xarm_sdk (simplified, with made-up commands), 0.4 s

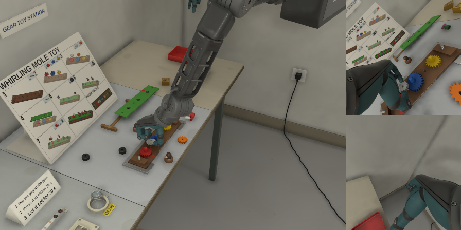R 561 25 201, -1 32 -95, 74 -64 -22, 72, tips 15 -12 123, 16 105 124, 6 44 75, -10 40 66. L 181 712 21, -1 12 -99, -100 -9 0, 16, tips 17 -23 106, 18 -63 108, 7 -45 62, -10 -43 56. Base. Camera -514 1403 862, 52 -61 -59, -75 -66 1
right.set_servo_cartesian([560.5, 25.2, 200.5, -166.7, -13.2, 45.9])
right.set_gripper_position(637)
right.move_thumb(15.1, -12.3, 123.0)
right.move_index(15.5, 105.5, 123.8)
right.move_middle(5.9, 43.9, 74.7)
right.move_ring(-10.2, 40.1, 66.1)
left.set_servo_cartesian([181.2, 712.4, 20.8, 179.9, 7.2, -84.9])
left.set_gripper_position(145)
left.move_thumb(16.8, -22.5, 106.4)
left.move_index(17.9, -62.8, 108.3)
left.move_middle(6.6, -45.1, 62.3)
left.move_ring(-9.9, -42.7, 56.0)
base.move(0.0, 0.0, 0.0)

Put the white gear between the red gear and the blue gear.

right.set_servo_cartesian([560.3, 25.3, 200.3, -166.6, -13.2, 45.9])
right.move_thumb(14.9, -12.0, 123.1)
right.move_index(15.7, 105.6, 124.2)
right.move_middle(5.9, 43.9, 74.6)
right.move_ring(-10.2, 40.2, 66.5)
left.set_servo_cartesian([179.9, 714.6, 20.8, 182.3, 6.4, -83.6])
left.set_gripper_position(11)
left.move_thumb(16.5, -24.1, 105.6)
left.move_index(19.1, -56.2, 104.8)
left.move_middle(6.6, -45.1, 62.2)
left.move_ring(-9.9, -42.8, 55.9)
base.move(-0.2, -0.1, 0.0)
